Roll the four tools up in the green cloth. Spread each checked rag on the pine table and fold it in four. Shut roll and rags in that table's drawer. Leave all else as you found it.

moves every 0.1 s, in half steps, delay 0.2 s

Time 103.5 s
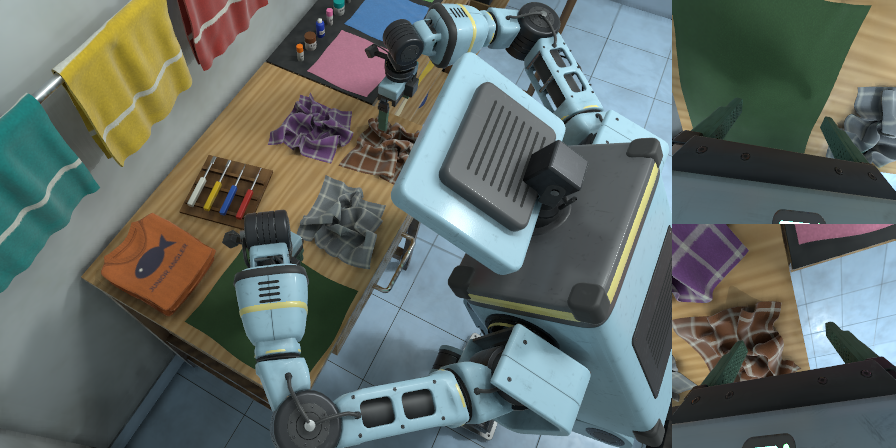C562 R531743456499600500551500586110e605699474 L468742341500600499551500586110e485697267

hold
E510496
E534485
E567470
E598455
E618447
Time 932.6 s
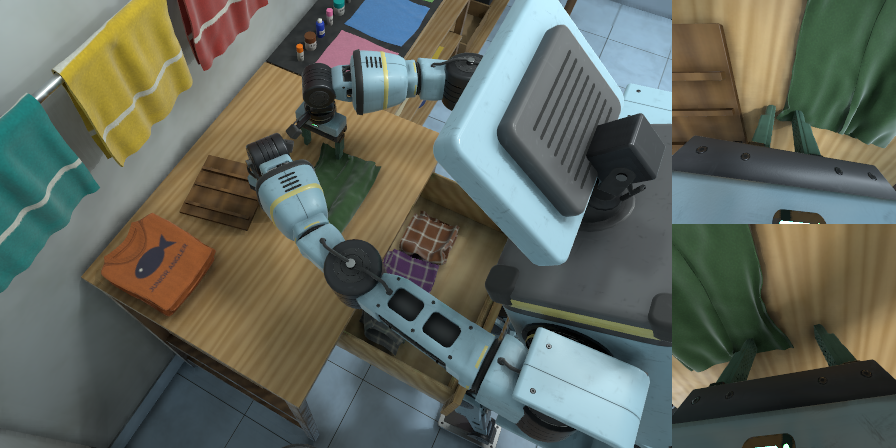C562 R486753435501600500414501551078e563696432 L463754390500600500586500449025e504694325

R498504501501500502497
hold
R498506501500500500497
hold
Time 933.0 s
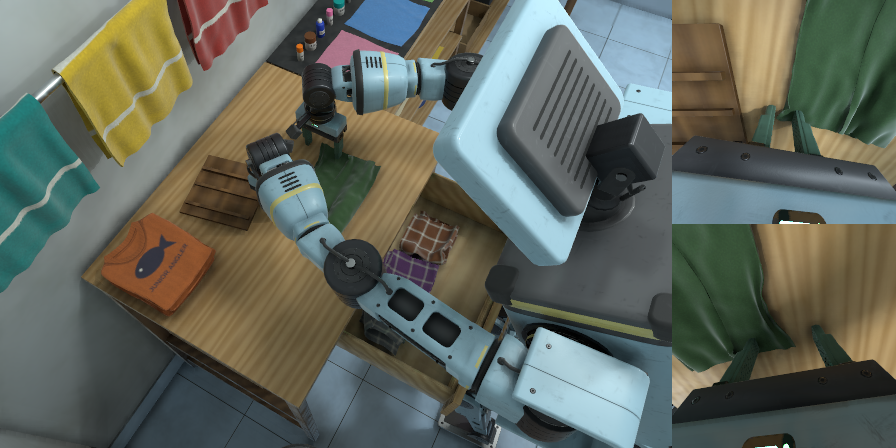C562 R486753435500600500414500551072e563696432 L463754390500600500586500449025e504694325

R498506501501500502497
hold
R501506502501502502497
hold
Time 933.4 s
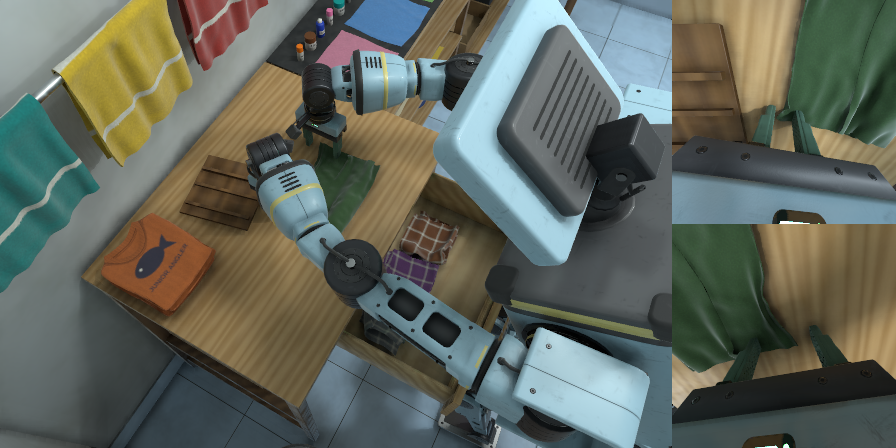C562 R486753435500600500414500551066e563696432 L463754390500600500586500449025e504694325

R498506501500500500497
hold
R498506501500500500497
hold
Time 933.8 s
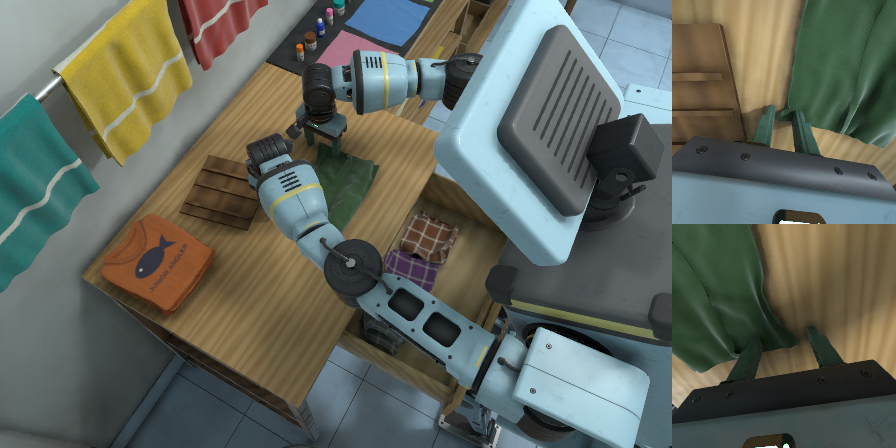C562 R486753435501600500414500551061e563696432 L463754390500600500586500449025e504694325

R498506501501500502497
hold
R501506502500500500497
hold
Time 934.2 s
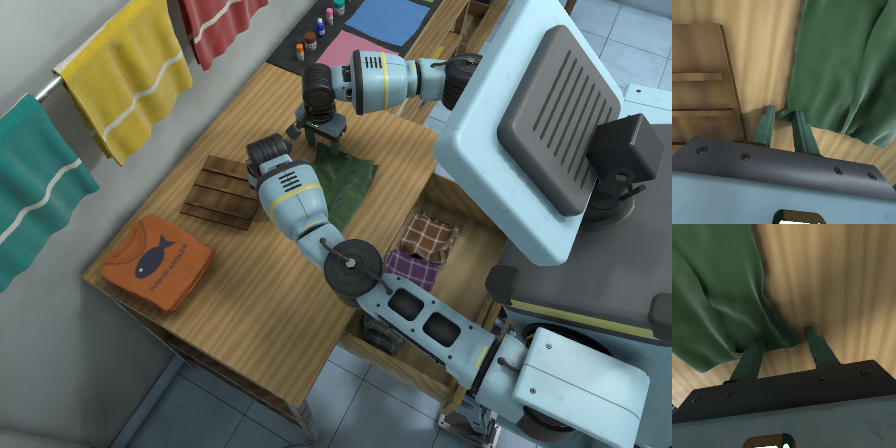C562 R486753435500600500414500551055e563696432 L463754390500600500586500449025e504694325

R500506500501500502497 L500506500500500500497
R504506498 L504506498
R506506499500500500497e506494511 L505506497500500500497
R506506499e505496509 L506506494500500500497
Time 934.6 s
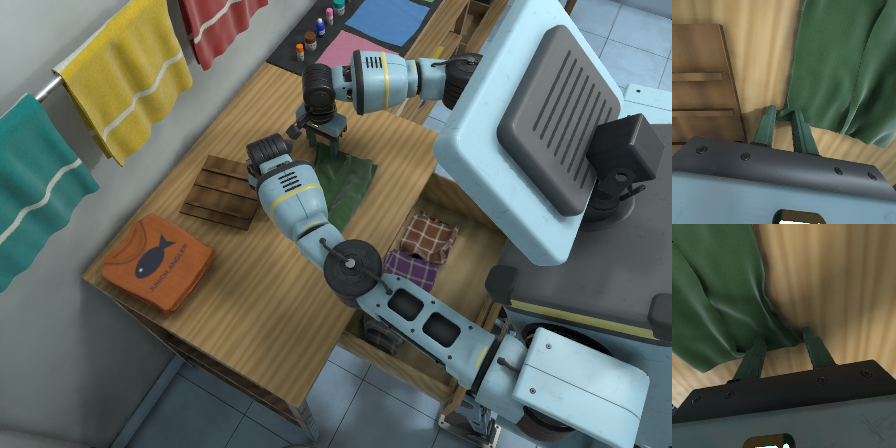C562 R487753435500600500414500551052e564696433 L463754389500600500586500449022e504694324

R504506498500500500497 L504506495500500500497
R505506497 L504506495500500500497
R504506498500500500497 L504506498500500500497
R504506498 L504506498500498500497
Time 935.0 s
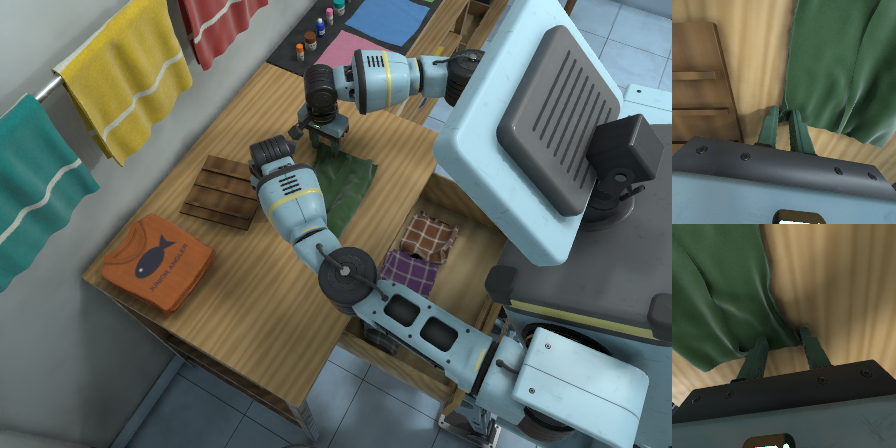C562 R488753434500600500414500551043e564695435 L465754389500600500586500448013e502695321

R502506499500500500497 L502506499500498500497
L500506500500500500497
R500506500498500501497 L500506500500500500497
hold
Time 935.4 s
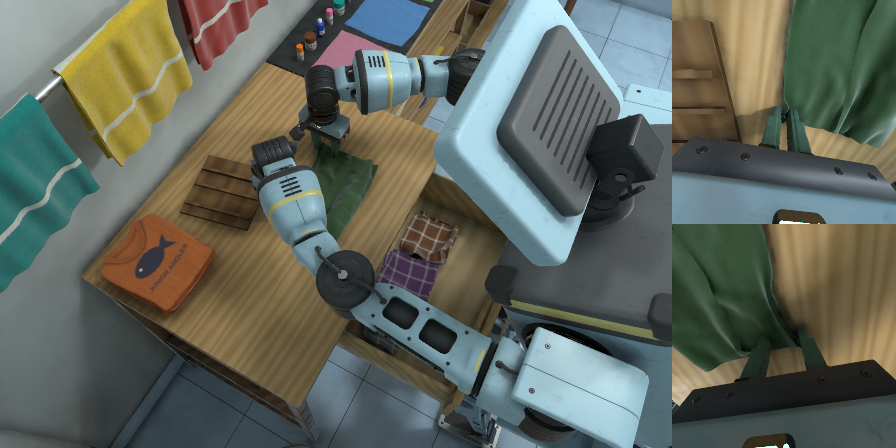C562 R488753434501600500414500551037e565695435 L465754388500600500586500449006e501695321

R500506500501500502497 L499506498500500500497
hold
R498506501500502500497
hold
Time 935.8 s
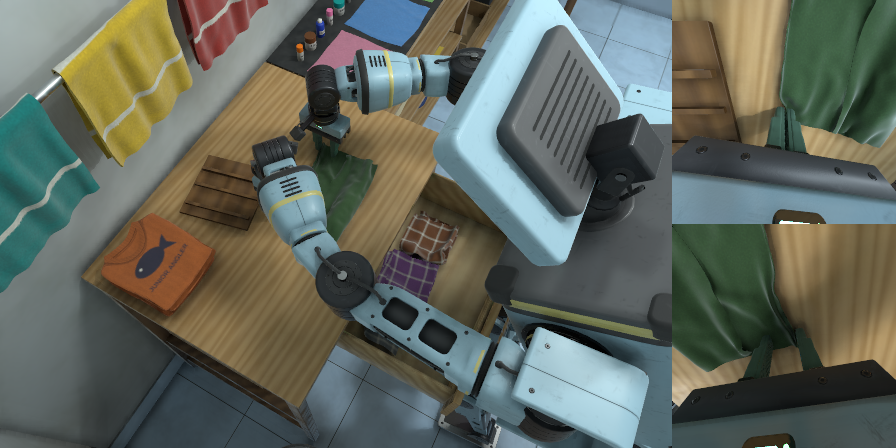C562 R488753434500600500414500551031e565695436 L465754388500600500586500449002e501695320

R498506501500500500497
hold
R498506501500500500497
hold
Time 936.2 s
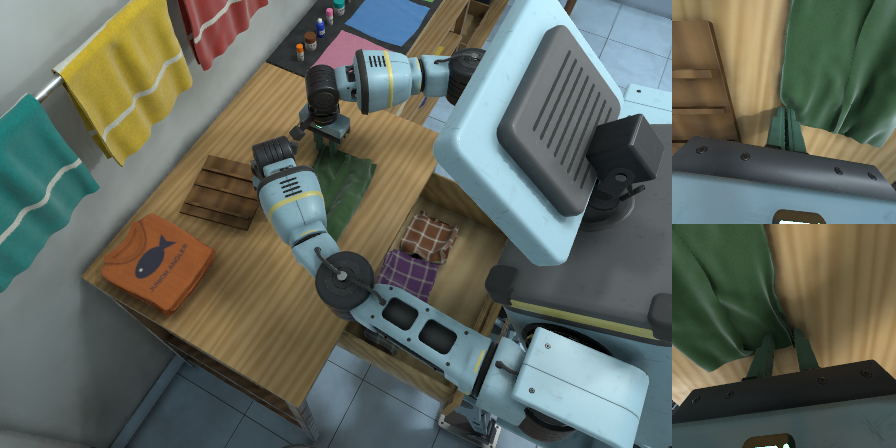C562 R488753434500600500414500551028e565695435 L465754388500600500586500449002e501695320

R500506500501500502497
hold
R498506501500500500497
hold
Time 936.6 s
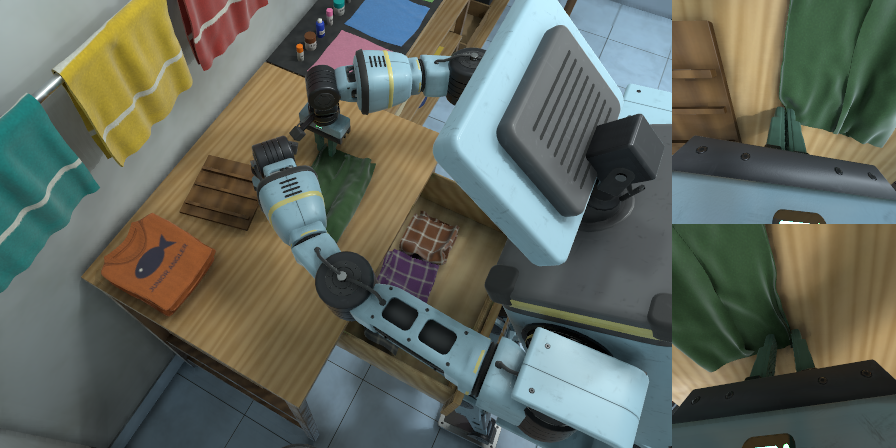C562 R488753434500600500414500551019e565695436 L465754388500600500586500449002e501695320

R498506501500500500497
hold
R498506501500500500497
hold
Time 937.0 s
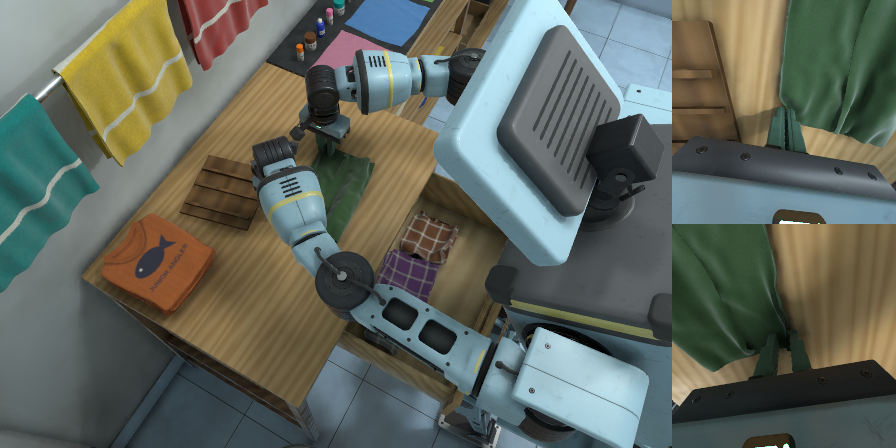C562 R488753434500600500414500551014e565695435 L465754388500600500586500449002e501695320

R500506500500500500497
hold
R499506503500500500497
hold
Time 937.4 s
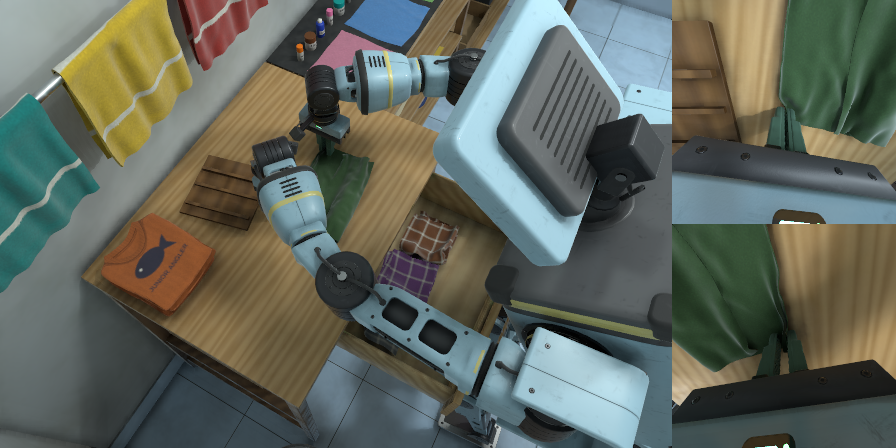C562 R488753434500600500414500551011e565695435 L465754388500600500586500449002e501695320

R498506501500502500497
hold
hold
hold
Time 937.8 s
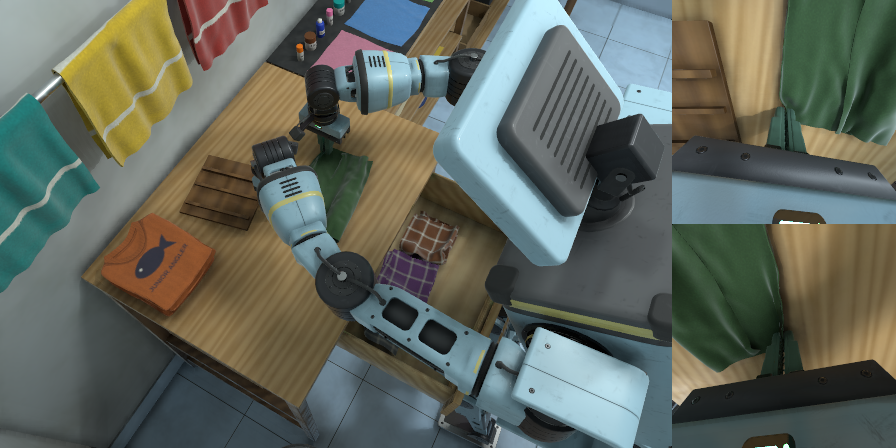C562 R488753434501600500414500551004e565695435 L465754388500600500586500449002e501695320

R500504500 L500504500
R500502500500500500506 L500502500
R501498502 L500496500
R501496502 L500494500
R500496500
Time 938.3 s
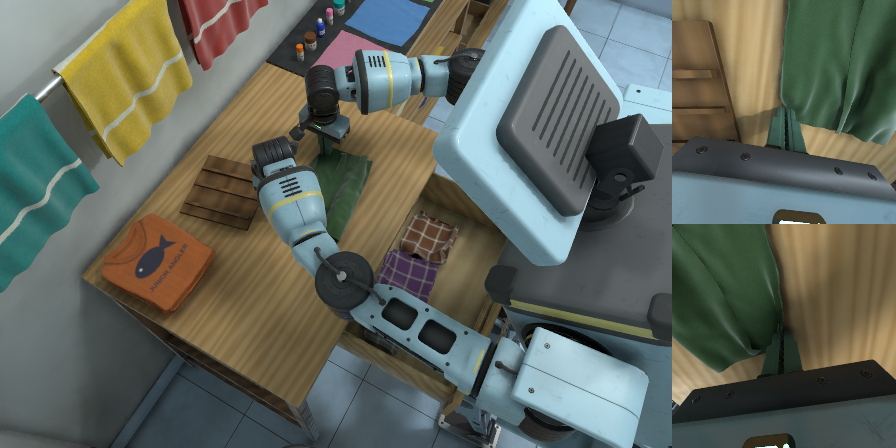C562 R488752434501600500414500551003e565695435 L465754388500600500586500449002e501695320

hold
hold
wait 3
R504490498 L502488499e496486493
R510476497 L507472496
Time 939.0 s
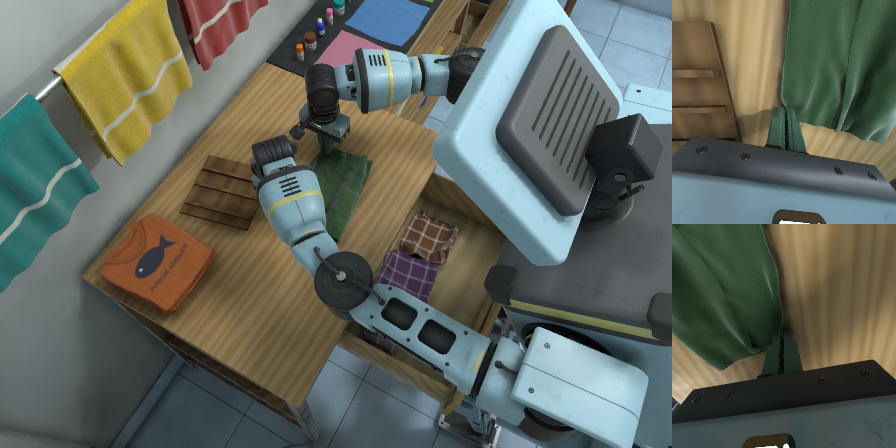C562 R488752434501600500414500551003e565695435 L465753388500600500586500449002e501695320

R517456493 L511454492
R523446488 L522444486
R537438480 L538434477
R553438471500500500500 L556434465
